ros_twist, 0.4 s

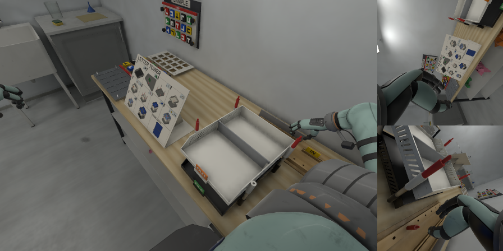R 171 -650 159, 8 -20 -98, 92 40 -1, 30, tips 13 18 105, 17 61 105, 4 60 106. L 550 129 398, 55 5 -84, -27 95 -12, 28, tips 12 -19 105, 18 -60 106, 3 -60 105. Base. Head -34 46. Camera 73 -47 668, 55 -39 -74, -56 -83 2

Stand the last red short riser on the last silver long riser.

right_twist: {linear: {x: 0.004, y: -0.022, z: -0.113}, angular: {x: 0.01, y: -0.02, z: -0.11}}
right_gripper: {position: 0.030}
right_thumb: {thumb_x: 0.000, thumb_y: 0.000, thumb_z: 0.000}
right_index: {index_x: 0.000, index_y: 0.000, index_z: 0.000}
right_middle: {middle_x: 0.000, middle_y: 0.000, middle_z: 0.000}
left_twist: {linear: {x: 0.000, y: 0.000, z: 0.000}, angular: {x: 0.00, y: 0.00, z: 0.00}}
left_gripper: {position: 0.028}
left_thumb: {thumb_x: 0.000, thumb_y: 0.000, thumb_z: 0.000}
left_index: {index_x: 0.000, index_y: 0.000, index_z: 0.000}
left_middle: {middle_x: 0.000, middle_y: 0.000, middle_z: 0.000}
cmd_vel: {linear: {x: 0.000, y: 0.000}, angular: {z: 0.000}}
head: {pan: 0.00, tilt: 0.00}
